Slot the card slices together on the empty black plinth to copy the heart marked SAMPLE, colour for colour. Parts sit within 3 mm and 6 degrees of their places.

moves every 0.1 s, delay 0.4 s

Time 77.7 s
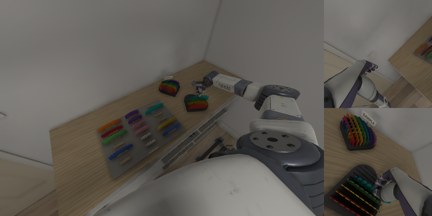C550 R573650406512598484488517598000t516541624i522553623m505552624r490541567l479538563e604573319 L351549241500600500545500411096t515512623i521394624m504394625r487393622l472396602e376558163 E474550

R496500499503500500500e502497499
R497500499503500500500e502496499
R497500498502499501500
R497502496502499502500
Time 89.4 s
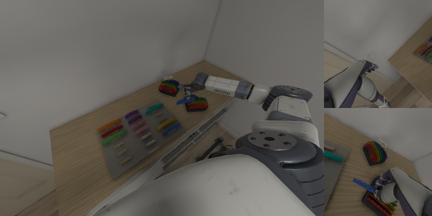C550 R550638392507599492484509598000t515540623i520552622m504553623r490541567l479538563e609570315 L351549241500600500545500411096t515512623i521394624m504394625r487393622l472396602e376558163 E474550

R520500517500502499500
R510499508
R503500502
hold
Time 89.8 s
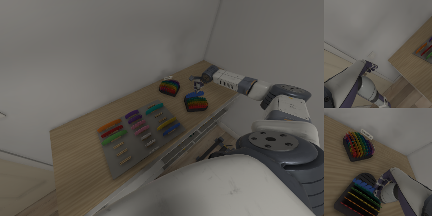C551 R569638407508599490491511599000t515540623i520552622m504553623r490541567l479538563e607571317 L351549241500600500545500411096t515512623i521394624m504394625r487393622l472396602e376558163 E474550

hold
hold
R499513501496503498500
R499525502492505497500
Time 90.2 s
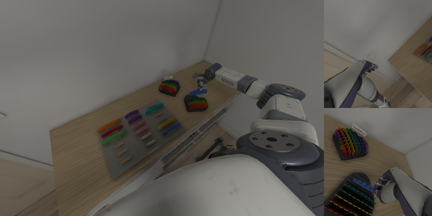C550 R573638411508599490492511599000t515540623i520552622m504553623r490541567l479538563e606571318 L351549241500600500545500411096t515512623i521394624m504394625r487393622l472396602e376558163 E474550

R499528502494503496500
R500523501498501496500
R501513500
hold
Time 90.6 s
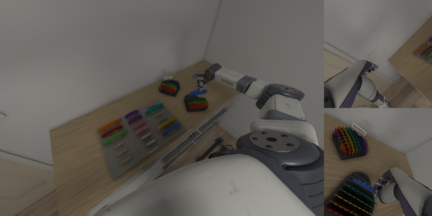C550 R572641411509599486495515599000t515540623i520552622m504553623r490541567l479538563e602574321 L351549241500600500545500411096t515512623i521394624m504394625r487393622l472396602e376558163 E474550

hold
hold
R499501500
R499503500
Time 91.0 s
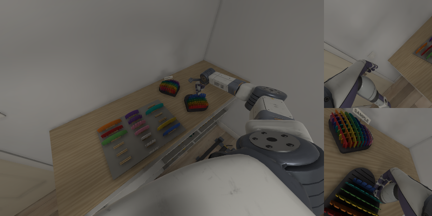C551 R573649411513597482498519598000t515540623i520552622m504553623r490541567l479538563e599577322 L351549241500600500545500411096t515512623i521394624m504394625r487393622l472396602e376558163 E474550

R500505501
R499504501
R497502501
R497501501
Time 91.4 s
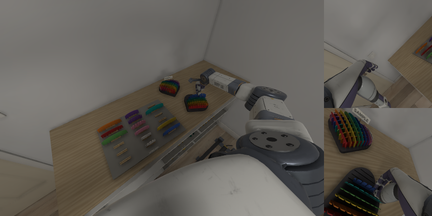C551 R573649411513597482498518598000t515540623i520552622m504553623r490541567l479538563e599577322 L351549241500600500545500411096t515512623i521394624m504394625r487393622l472396602e376558163 E474550

R497501500
R497500500501500500500
R496500500502500500500
R496500500503500500500
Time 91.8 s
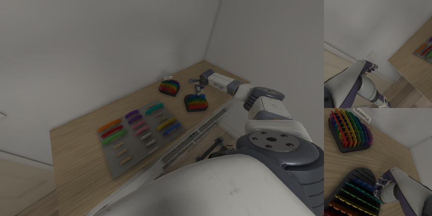C550 R572651411513598482498518598000t515540623i520552622m504553623r490541567l479538563e598578322 L351549241500600500545500411096t515512623i521394624m504394625r487393622l472396602e376558163 E474550

R496500499
R497500498502499501500
R497501497503499502500
R497501497503500503500
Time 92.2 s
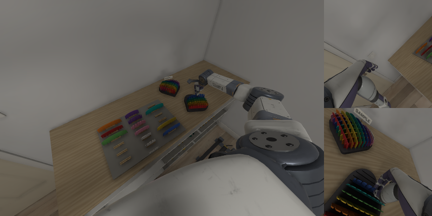C550 R570651411513598485498516599000t515540623i520552622m504553623r490541567l479538563e598578322 L351549241500600500545500411096t515512623i521394624m504394625r487393622l472396602e376558163 E474550

R498502498501500503500
R499503499500500504500
R501504500500500505500
R502504500499500506500e502497499
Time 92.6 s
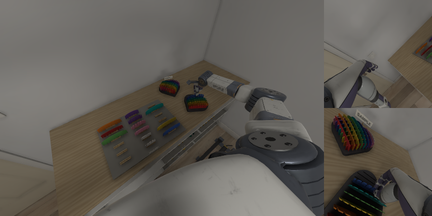C551 R569651410511599488497513599000t515540623i520552622m504553623r490541567l479538563e601578320 L351549241500600500545500411096t515512623i521394624m504394625r487393622l472396602e376558163 E474550

R503504500499500506500
R503503501500500505500
R503504501500500503500
R502503501499500501500
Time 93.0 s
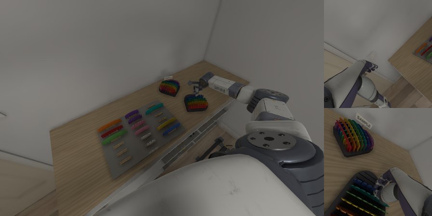C550 R569653410505599488496512599000t515540623i520552622m504553623r490541567l479538563e601578320 L351549241500600500545500411096t515512623i521394624m504394625r487393622l472396602e376558163 E474550

R501502501
R501502500
R501502500
R500502500
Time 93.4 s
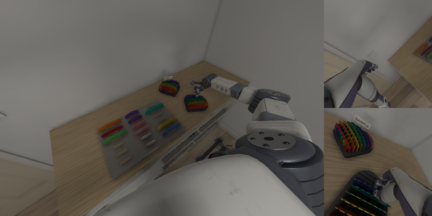C550 R570655410499599487495513599000t515540623i520552622m504553623r490541567l479538563e601578320 L351550241500600500545500411096t515512623i521394624m504394625r487393622l472396602e376558163 E474550

R500502500
hold
hold
R500502500t501494502i500504500m500504500
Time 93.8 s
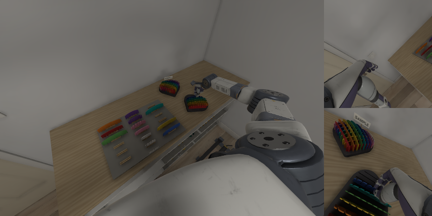C550 R570655410499599487495513599000t515540623i520552622m504553623r490541567l479538563e601578320 L351550241500600500545500411096t515512623i521394624m504394625r487393622l472396602e376558163 E474550

Rt501491502i499504500
Rt502488503m501504500
Rt501493502i499504500m501504500
Rt500498500i500504500m500504499
Rt499502499i501505501m499505500
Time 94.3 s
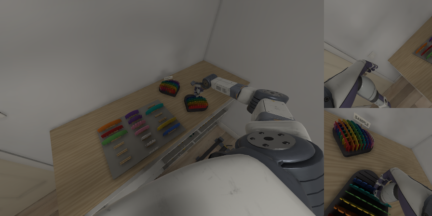C550 R570656410499599487495513599003t515537624i520554622m504556623r490541567l479538563e601579320 L351550241500600500545500411096t515512623i521394624m504394625r487393622l472396602e376558163 E474550

Rt498505498i501506501m499506501
Rt498507497i501506501
R500500500t498507498i500505501
Rt500501500
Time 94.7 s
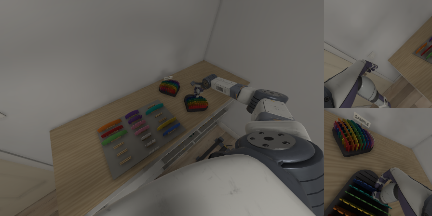C551 R570656410499599487495513599011t516535625i520560622m504561622r490541567l479538563e601579320 L351550241500600500545500411096t515512623i521394624m504394625r487393622l472396602e376558163 E474550

Rt501497501i500501501m500501501
Rt502494502
Rt501496502
R500499500t501499501i501500501
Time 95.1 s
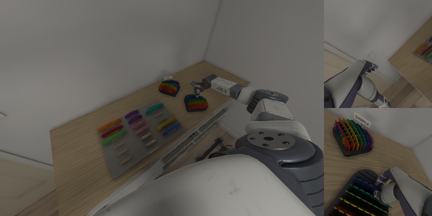C551 R570656410499599487495513599010t514541623i520565624m504565624r490541567l479538563e601579320 L351550241500600500545500411096t515512623i521394624m504394625r487393622l472396602e376558163 E474550

R500494500t500501500
R500488500
R500484500
R498482499m500500501
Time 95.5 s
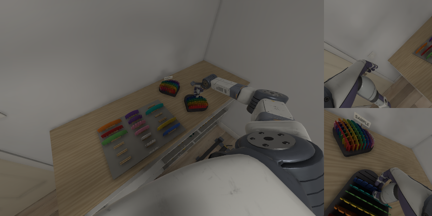C550 R570656410499599487495513599015t515536625i520566624m504566624r490541567l479538563e601579320 L351550241500600500545500411096t515512623i521394624m504394625r487393622l472396602e376558163 E474550

R490483496500499500500
R479487491500497501500
R464494484501495501500
R453499479502493500500
